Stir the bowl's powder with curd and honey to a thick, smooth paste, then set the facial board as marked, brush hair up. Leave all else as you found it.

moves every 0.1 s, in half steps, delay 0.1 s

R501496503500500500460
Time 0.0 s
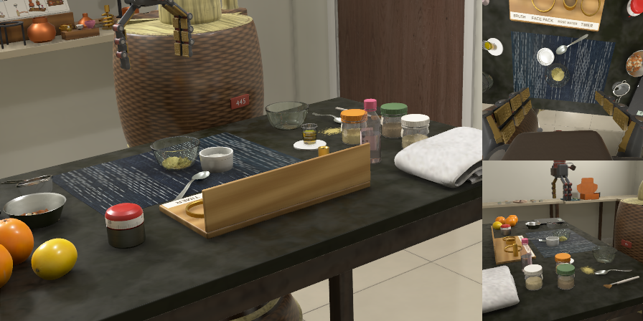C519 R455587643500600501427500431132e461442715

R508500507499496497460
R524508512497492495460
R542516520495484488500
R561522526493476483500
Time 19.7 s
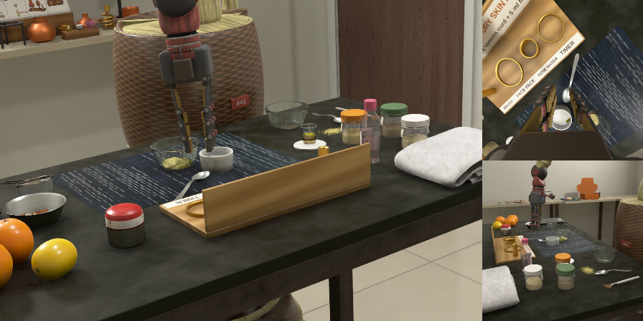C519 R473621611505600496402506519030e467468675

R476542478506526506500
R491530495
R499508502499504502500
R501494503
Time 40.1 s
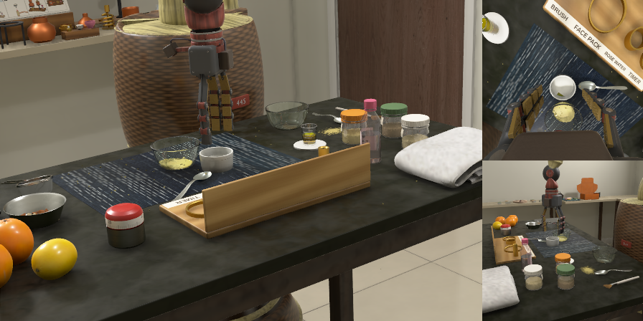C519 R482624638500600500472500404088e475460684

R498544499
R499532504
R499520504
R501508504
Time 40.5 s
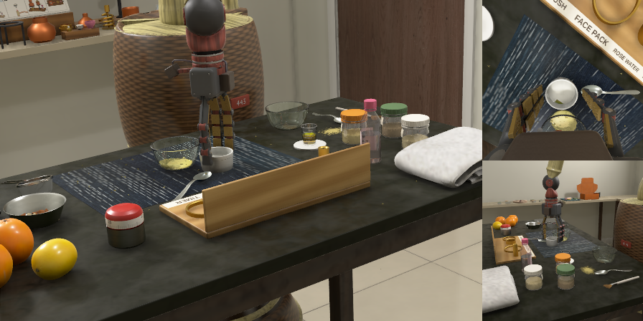C519 R482635638500600500470500405088e476468677

hold
R499498502
R499496502499500502474
hold
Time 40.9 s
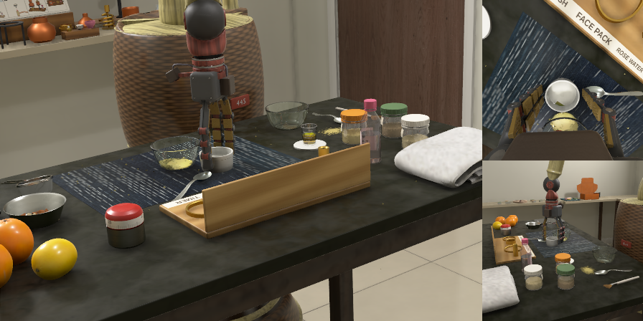C519 R482636638500600500470500405088e476468677

hold
hold
hold
hold
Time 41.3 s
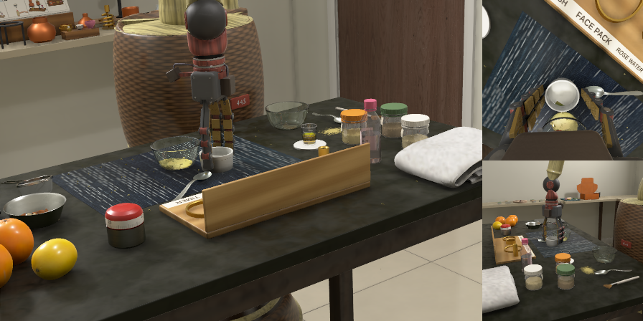C519 R482636638500600500470500405080e476468677

hold
hold
hold
R499498502500500500493
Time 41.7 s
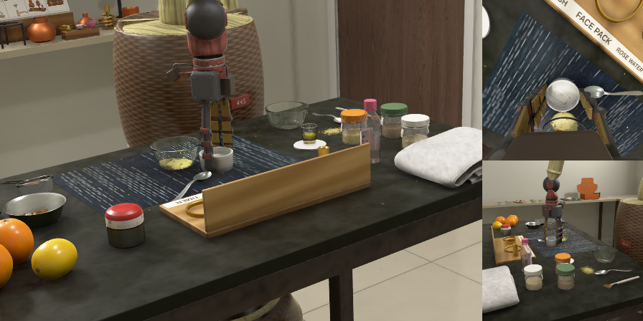C519 R482636638500600500470500405067e476468677

hold
hold
hold
hold
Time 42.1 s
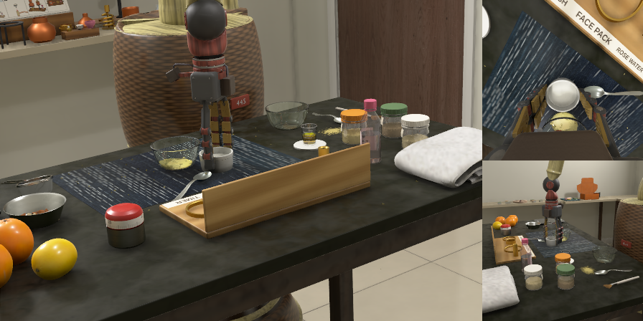C519 R482636638500600500470500405067e476468677

R501496503500500500504
hold
hold
R499496502
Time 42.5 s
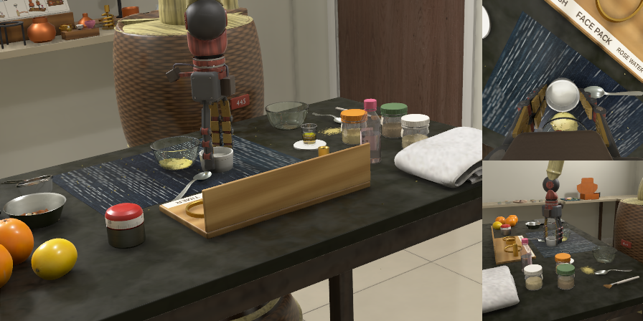C519 R482636638500600500470500405067e476468677

hold
hold
R501474503499500497500
R501450503497500495500
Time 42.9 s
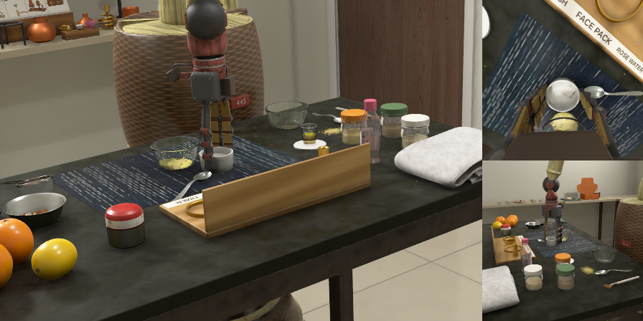C519 R482636638500600500470500405067e476468677

R502428501498500493500
R499426504498500493500
R488436505496500486500
R478454510495500482500
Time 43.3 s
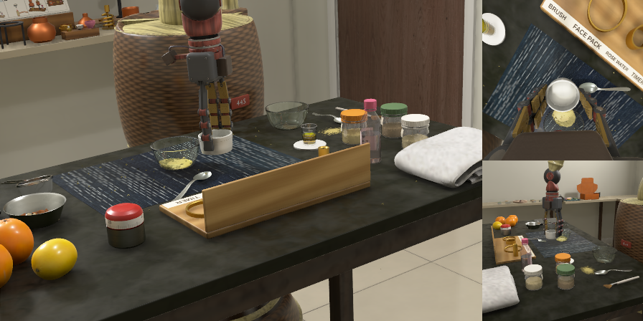C519 R482624638504600498470500405067e474460684

R467474513493500477500
R464486514493500477500e443498507
R462494515493500475500e443504501
R467496513493500477500
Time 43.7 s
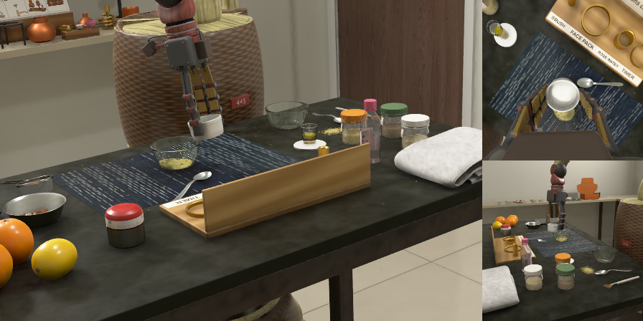C519 R476618640521598494470500405067e460455690

R479498508494500486500
hold
hold
hold
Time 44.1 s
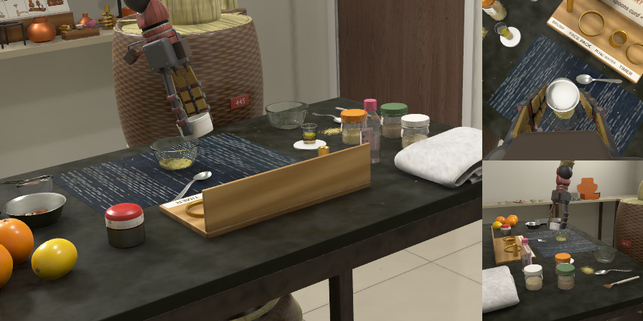C519 R472618641530595491470500405067e456456690

hold
R496494505497500489500
R496494505492500479500
R496492505489500474500
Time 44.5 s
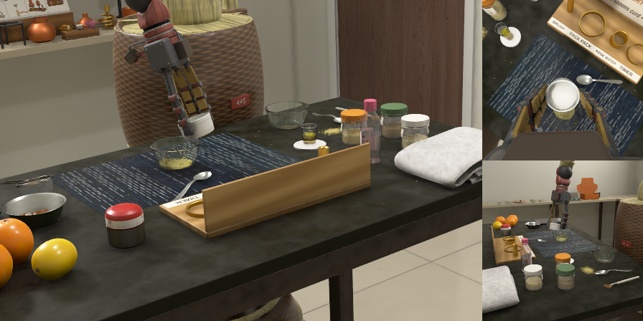C519 R472618641531595491470501405067e455456691

R497492503489500474500
R497494503492500472500
R497496503492500472500
R497496503489500474500
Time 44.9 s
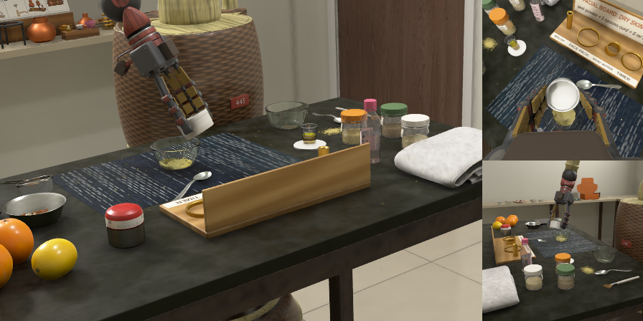C519 R472617642551585484470501405067e444462691

R495494503489500476500
R496494505495500484500
hold
hold
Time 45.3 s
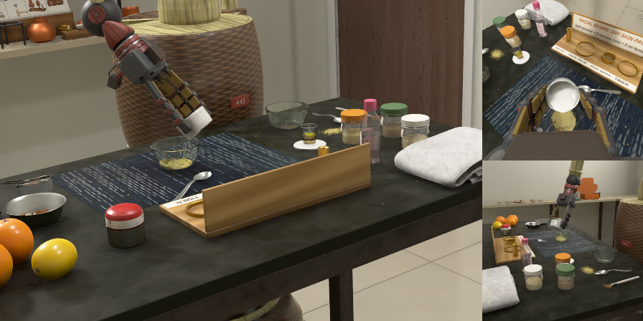C519 R471617642562576480470500405067e439466690

hold
hold
R499496502
hold
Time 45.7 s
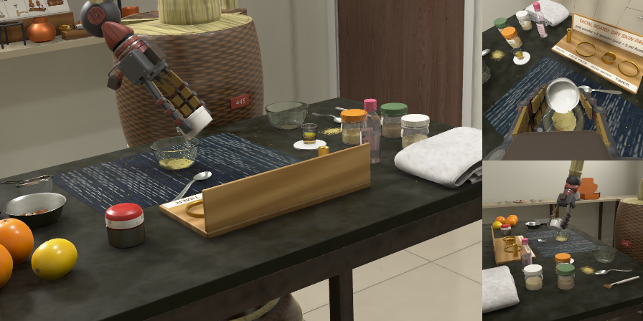C519 R471617642562576480470500405067e439466690

hold
hold
hold
hold
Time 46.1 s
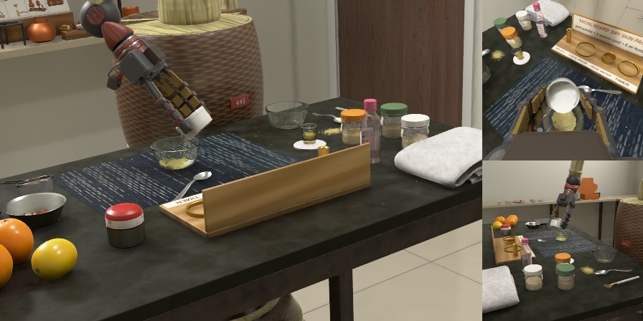C519 R471617642562576480470500405067e439466690

hold
hold
hold
hold
